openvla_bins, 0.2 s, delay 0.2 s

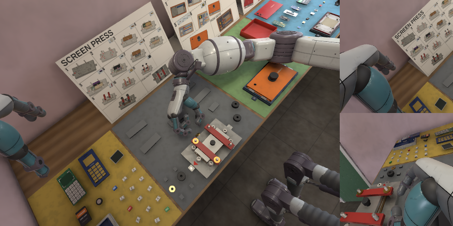R 92 59 651, 59 78 19, -74 63 -24, 13, tips 24 35 133, 26 82 135, 8 54 93. L -280 55 371, 10 47 88, 43 77 -47, 119, tips 21 14 152, 30 -130 154, 6 -130 154. Camera 648, -10 -47 -88

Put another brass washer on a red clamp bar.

128 128 128 128 128 128 28 128 128 128 128 128 128 128 128 128 128 128 128 128 128 128 255 128 128 128 128 128 128 128 128 128
